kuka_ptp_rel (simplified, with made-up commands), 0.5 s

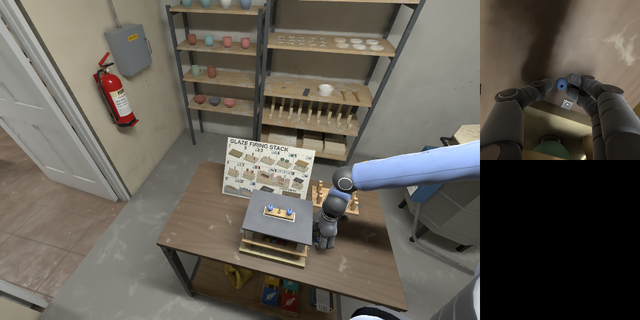R joints 81 70 -124 117 -53 -22 -39, 480 -466 22, 0 -1 -100, -99 16 0, 26, tips 0 -25 177, 15 23 178, -15 23 178. Torso joints 905. Base. Camera 135 -30 906, 71 -18 -68, -25 -97 0

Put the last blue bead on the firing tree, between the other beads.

GRIP(8.6)
SET_thumb({thumb_x 0.0, thumb_y 9.1, thumb_z -0.1})
SET_index({index_x 0.0, index_y -9.4, index_z 0.0})
SET_middle({middle_x 0.0, middle_y -9.3, middle_z 0.0})
